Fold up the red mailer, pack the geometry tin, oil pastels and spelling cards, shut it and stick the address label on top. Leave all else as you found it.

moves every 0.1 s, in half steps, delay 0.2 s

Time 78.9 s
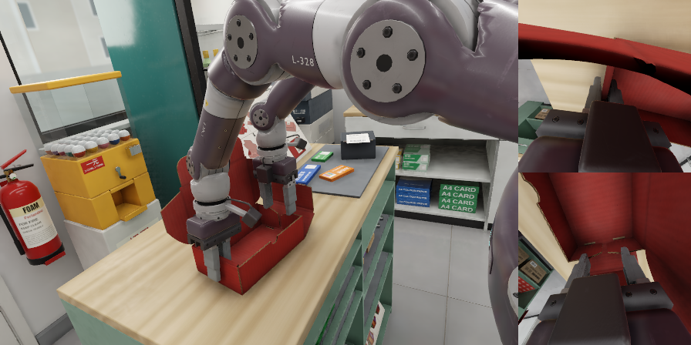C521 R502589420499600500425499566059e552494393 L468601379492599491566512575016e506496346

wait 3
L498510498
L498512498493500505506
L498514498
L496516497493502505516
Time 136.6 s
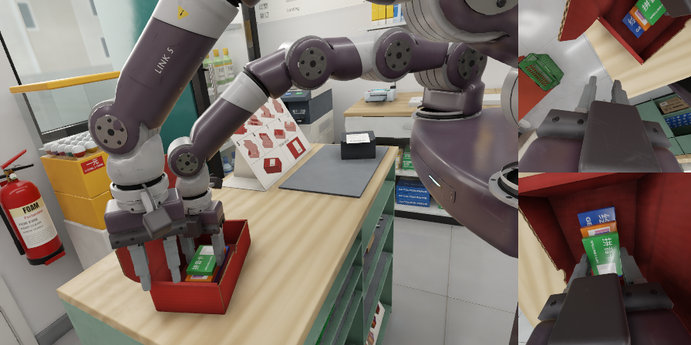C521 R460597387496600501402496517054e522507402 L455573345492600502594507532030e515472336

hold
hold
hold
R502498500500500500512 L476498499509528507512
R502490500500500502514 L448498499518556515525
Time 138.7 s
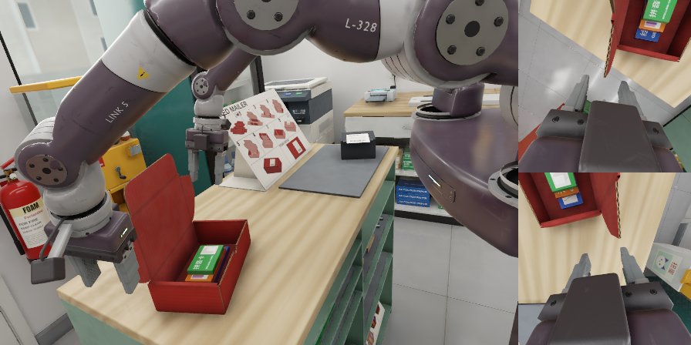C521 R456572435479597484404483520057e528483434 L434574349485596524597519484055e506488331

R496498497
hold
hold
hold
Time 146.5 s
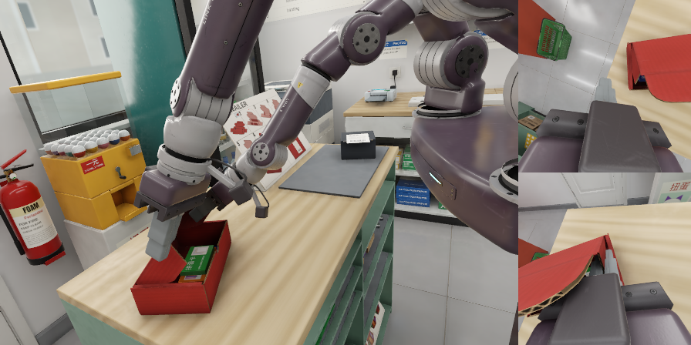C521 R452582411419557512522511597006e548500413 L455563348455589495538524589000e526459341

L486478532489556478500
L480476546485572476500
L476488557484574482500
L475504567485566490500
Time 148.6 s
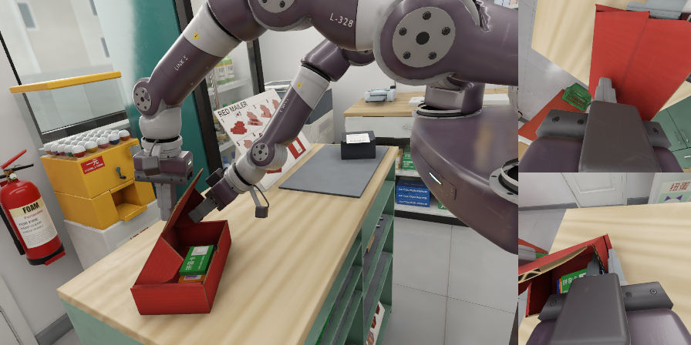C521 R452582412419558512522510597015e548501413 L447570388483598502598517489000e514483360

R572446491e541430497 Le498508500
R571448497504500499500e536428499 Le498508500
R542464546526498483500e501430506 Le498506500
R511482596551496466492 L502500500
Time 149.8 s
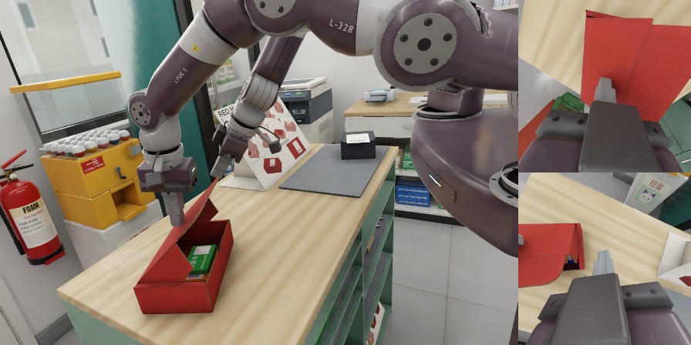C521 R466565428445581520501477597000e544466419 L451574389492599513599510490000e513484357

R472490496511464479500 L516532498517502494500
R456500484514446484500 L518540498519500494500
R444508478520434487500 L514536498517500496500
R439512476522428489500 L508518497
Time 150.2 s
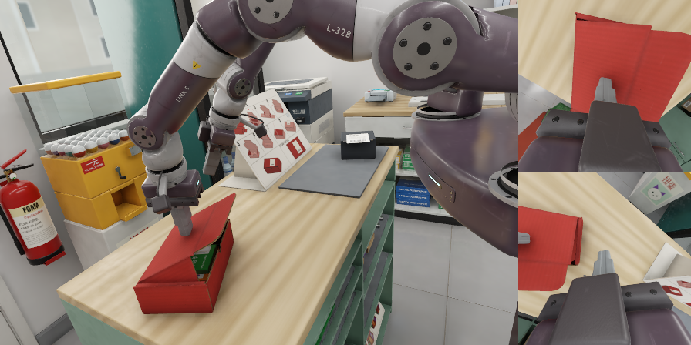C521 R461563428457589515476473593000e538466420 L454581389497597524599506490000e511486354

R437514469517426492500
R440516464511428495500
R448522451494436501500
R456528434471446508500
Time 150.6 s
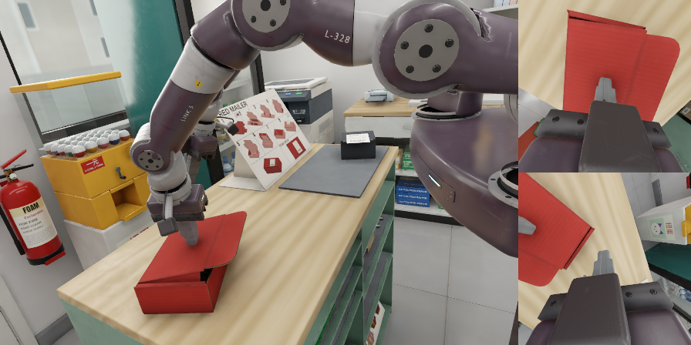C521 R448566423461592506431467564000e530477420 L456585389498595531599505491000e509487352

R460528420452454514500
R459530414442458514500
R469522431452468514500
R486508466473484508500
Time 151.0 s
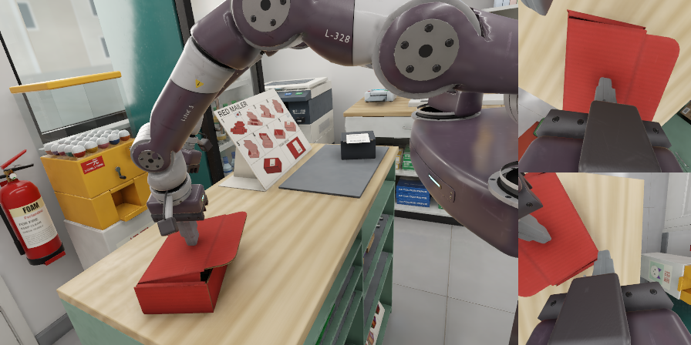C521 R437572409461588473411472536000e523492423 L456585389498595531599505491000e509487352

R499498490489494505500
hold
hold
R502498500
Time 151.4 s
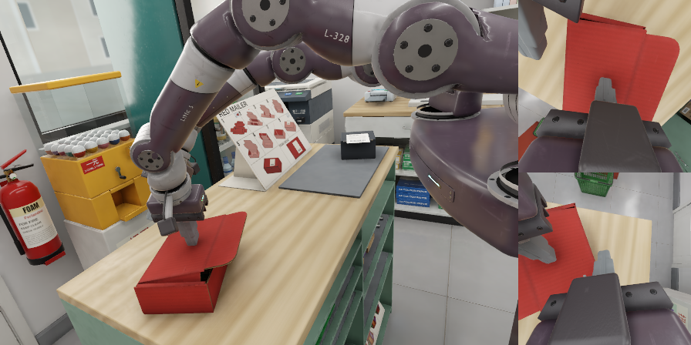C521 R433575399463577448408474528000e519506426 L456585389499595531599505491000e509487352

hold
hold
R515524478499498496500
R524548459499494492500
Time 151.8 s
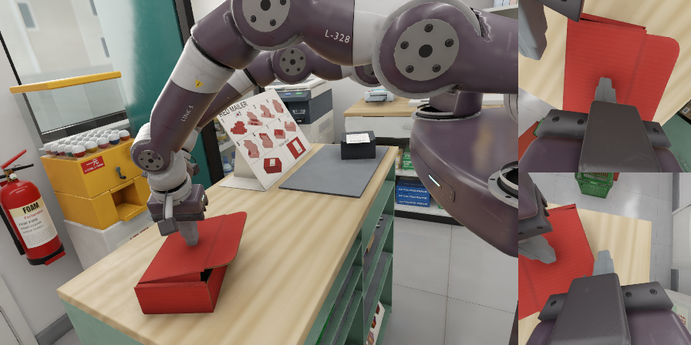C521 R433575399462577448408474528000e519506426 L456585389499595531599505491000e509487352

R521548462
R513532482500498498500
R507524495
R504518499
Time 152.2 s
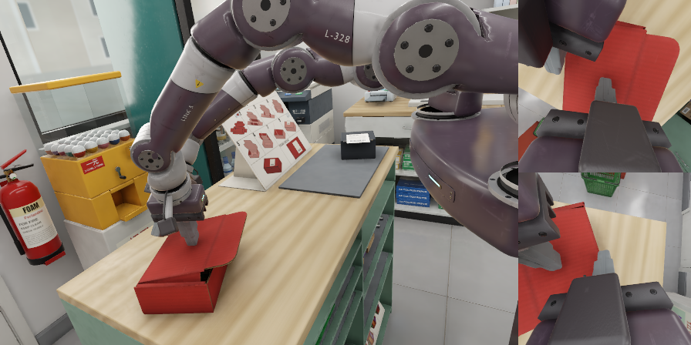C521 R436583393467578447406478526000e518511423 L456585389499595531599505491000e509487352

R504514499
hold
hold
L516498484482498516520
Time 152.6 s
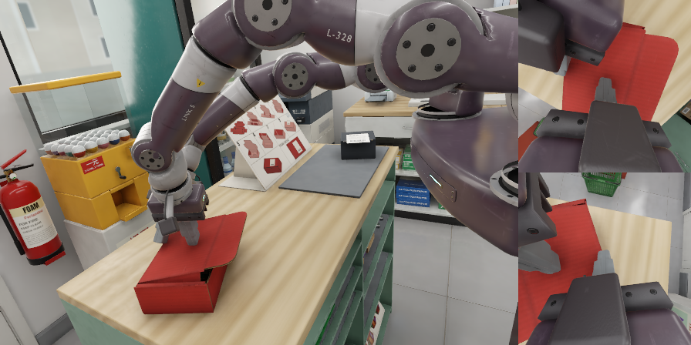C521 R436586393467578446406477526000e518513423 L456585389498595531599505491000e509488352

L531494468462496529540
L536490469462496531529
L529490476470496528528
L520492483480496528500
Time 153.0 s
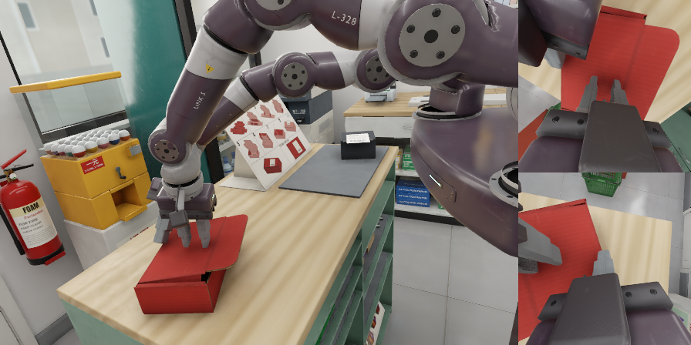C521 R436586393467578446406478526000e518513423 L459585385488598518599514491040e514481355

L516494488490498527523
R502512498 L511498491497498526500
Re500510498 L510508499501500520503e517504506
Re500510500 L503524504502502516500e514526504
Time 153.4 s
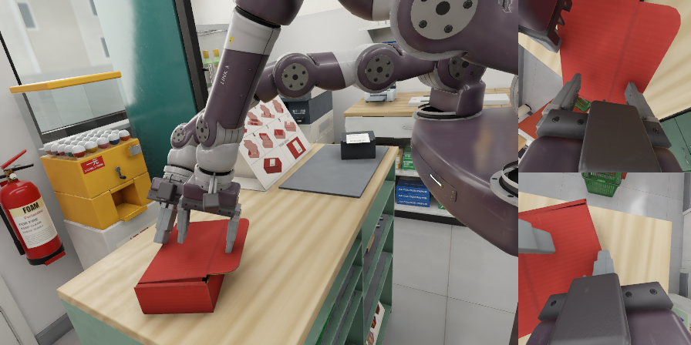C521 R436586393467577446406478526000e518513423 L464583381468595504594533490091e521473359

L497534504502500514500
L490532503503500510500
L484526502501500506500
L486518502
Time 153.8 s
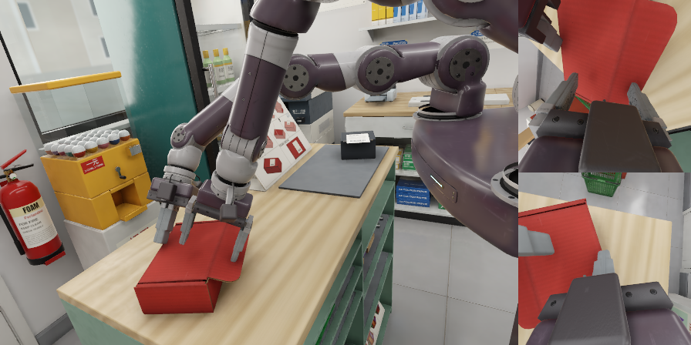C521 R436586393467578446406478526000e518514423 L466587382456590505589544490093e524477360

L496508501
L516498498499500492500
L537490495498500486500
L535496497499500496500
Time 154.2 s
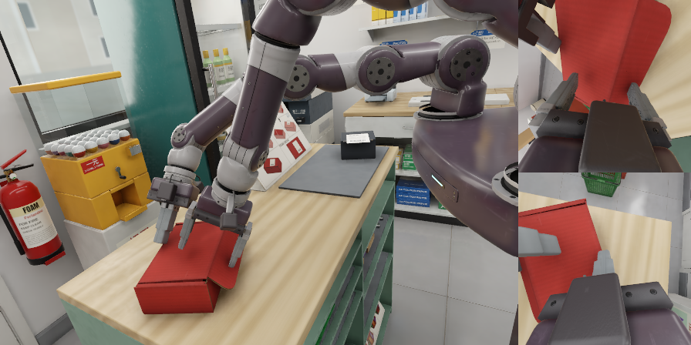C521 R436586393467578446406477526000e518514423 L465590382455589505588546490093e524480360

Re500506498 L526508499501500510500e531514498
R506510499e498508498 L520512499502500514500e531522496
L514510498501500508500
L506506499501500504500
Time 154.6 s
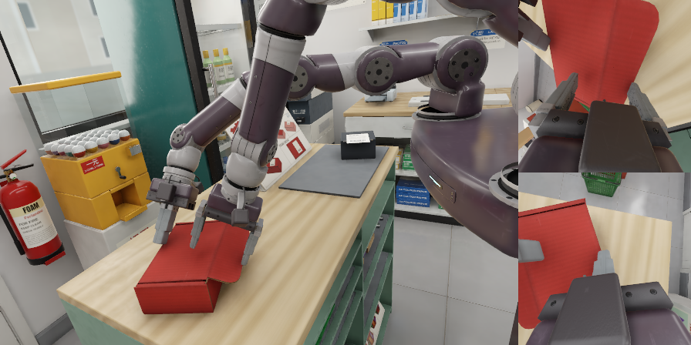C521 R436586393467578446406478526000e518514423 L471590381457590505590543490094e527477360

hold
hold
hold
L500500500500498502500
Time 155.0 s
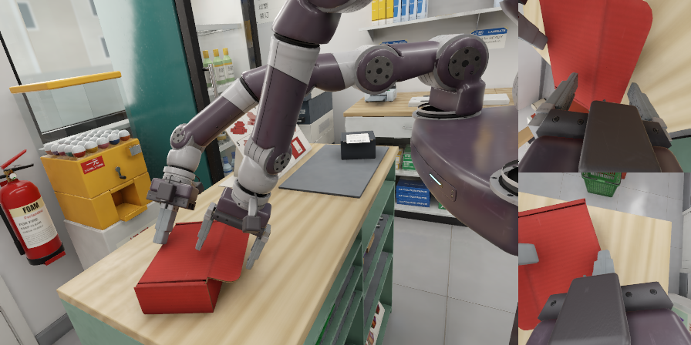C521 R436586393467577446406477526000e518514423 L473591381453588506588547491094e530480359

L496500503499498504500
L489494505499500506500
L484488502501500508500
R506508499 L478482501501500508500
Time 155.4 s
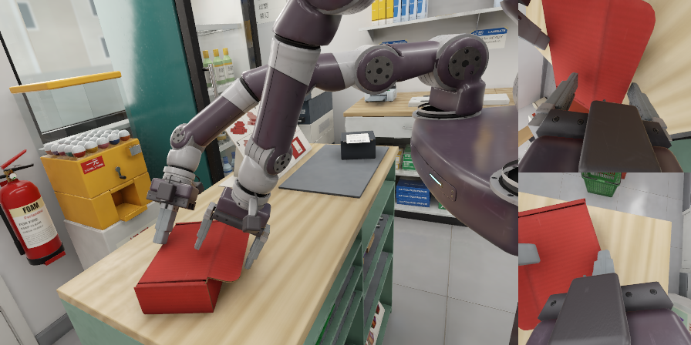C521 R436586393467577446406477526000e518514423 L472591382451587505587549491094e530480360

L472478500501500506496
L467476502500500502500
L465474503500500498493
R508510499 L465474503499498496500
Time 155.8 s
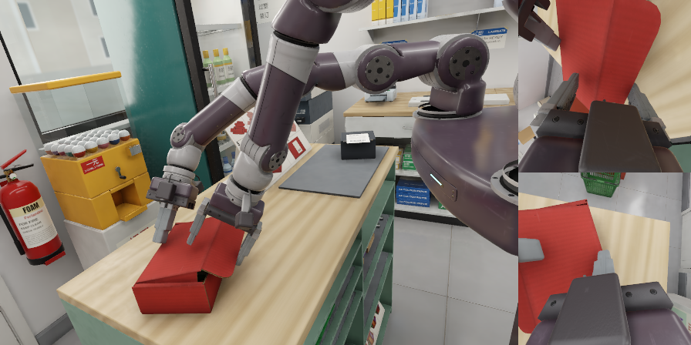C521 R436586393466577446406477526000e518513423 L468588382448585506585552491091e530480359

L471478504499498494500
L482486502
L492492501
hold
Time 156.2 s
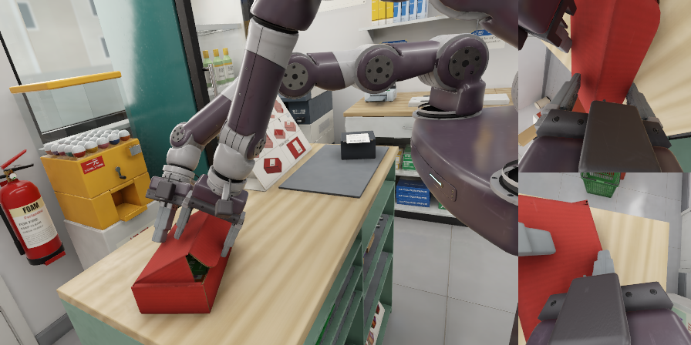C521 R435585393466577446406477526000e518513423 L462583382452588505587548491085e524475360

hold
L486496500500506502500
L474496499500510502495
L472498498
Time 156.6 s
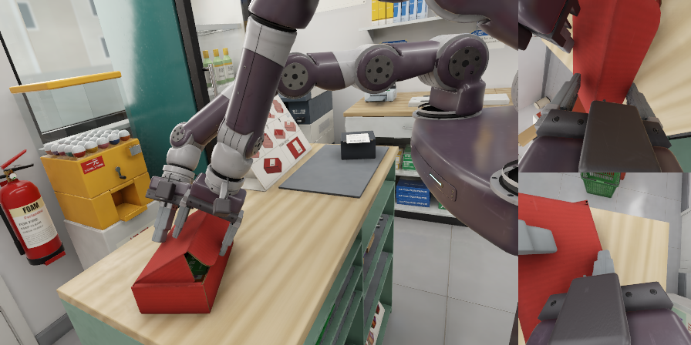C521 R435585393466577446406477526000e518513423 L462583382452588505587548490085e524475360

L476500501500502500494
L475504503499500496500
L477510503499500494495
L479518503499502492500
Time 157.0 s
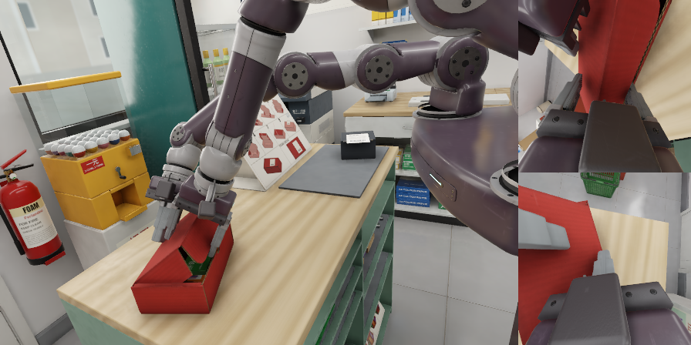C521 R435585393466577446406477526000e518513423 L456583383453588507587547487079e521476359

L483520504499502494500
L490514503
hold
L498500500502500500500
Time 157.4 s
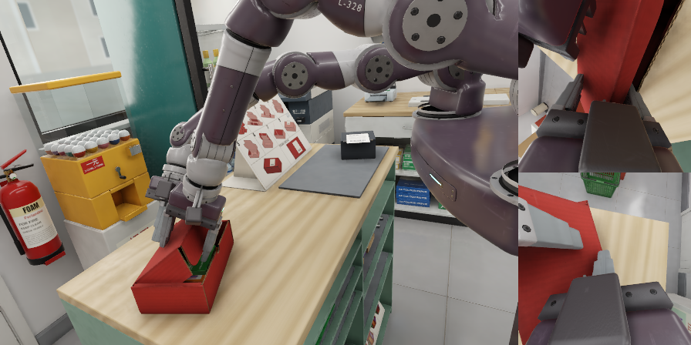C521 R435585393466577446406477526000e518513423 L453587383457590506589543487075e517480360

L500500500502500500497
L500500500500500500500
hold
hold
